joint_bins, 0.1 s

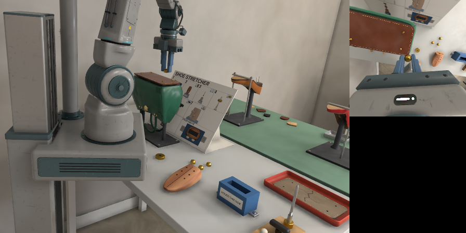R joints -29 7 33 117 -6 56 -163, 264 336 334, 1 0 -100, 74 -67 1, 19. Torso joints 555. Base. Camera 104 -886 555, 16 93 -32, 99 -14 9

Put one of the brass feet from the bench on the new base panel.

126 132 129 129 125 123 126 0 128 128 128 128
